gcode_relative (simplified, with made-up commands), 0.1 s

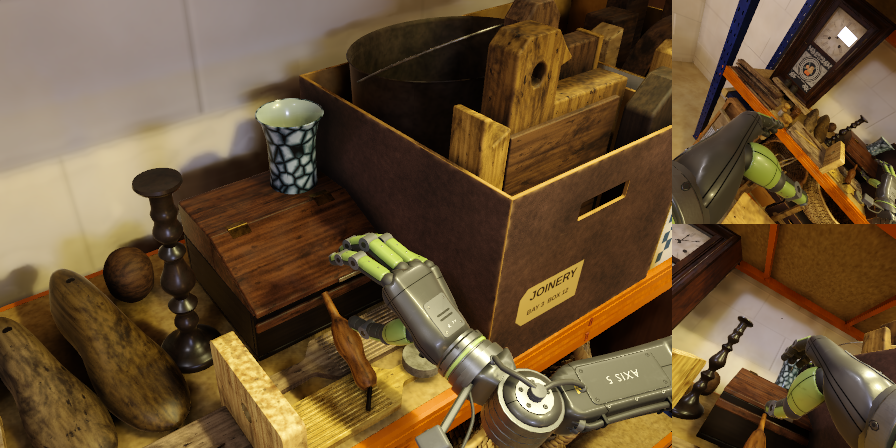R 520 -462 152, 79 -51 -35, 25 -25 94, 69, tips 15 5 125, 21 88 125, 4 90 125, -12 91 122, -27 91 109. L 484 93 210, 6 -95 -31, -99 -10 10, 96, tips 15 12 123, 21 -106 124, 4 -106 125, -13 -107 122, -28 -104 102. Camera 425 80 630, 16 -80 -57, -98 -19 -2

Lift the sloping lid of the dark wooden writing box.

T1 G91 G1 X-6.8 Y-8.2 Z-1.1 A1.5 B2.2 C-2.4 S54.7
T1 M100 (thumb) 0.0 -2.7 0.2
T1 M100 (index) 0.0 3.4 -0.1
T1 M100 (middle) 0.0 -2.8 0.1
T1 M100 (ring) 0.0 -2.6 0.1
T1 M100 (little) 0.4 3.7 0.2
